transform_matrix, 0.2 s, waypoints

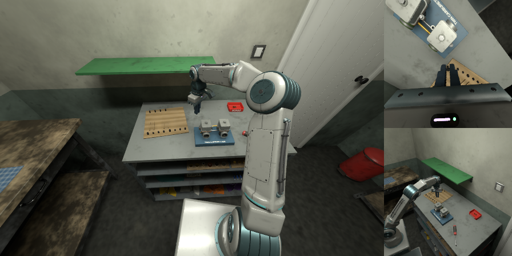R 588 209 204, 1 1 -100, -85 52 0, 7. Camera 4 161 671, 69 9 -72, 13 -99 0
matrix: -0.519 -0.855 0.005 0.588 -0.854 0.519 0.009 0.209 -0.010 0.000 -1.000 0.204; gripper: 0.007

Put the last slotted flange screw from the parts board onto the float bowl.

matrix: -0.199 -0.980 0.002 0.581 -0.980 0.199 0.011 0.164 -0.011 0.000 -1.000 0.204; gripper: 0.000
